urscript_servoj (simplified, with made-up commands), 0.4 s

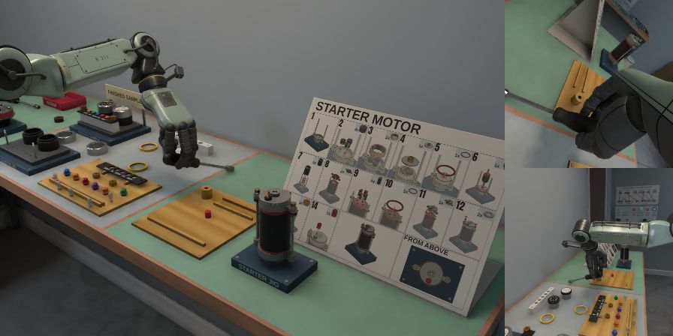R joints -59 27 65 -36 -102 97, 464 401 83, -4 -4 -100, 72 -69 0, 24, tips 19 34 148, 31 77 150, 8 77 149, -14 50 72. Torso joints 829. Base. Camera 764 -689 580, -10 90 -42, 99 11 -1
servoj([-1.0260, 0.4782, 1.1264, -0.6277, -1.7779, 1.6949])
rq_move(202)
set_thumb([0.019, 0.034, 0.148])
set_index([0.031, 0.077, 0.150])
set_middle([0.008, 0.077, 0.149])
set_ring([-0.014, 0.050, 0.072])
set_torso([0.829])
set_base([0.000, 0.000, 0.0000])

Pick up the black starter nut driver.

servoj([-1.0203, 0.5214, 1.1456, -0.6402, -1.8182, 1.6571])
rq_move(235)
set_thumb([0.020, 0.040, 0.147])
set_index([0.030, 0.073, 0.149])
set_middle([0.008, 0.075, 0.149])
set_base([0.000, 0.000, -0.0005])
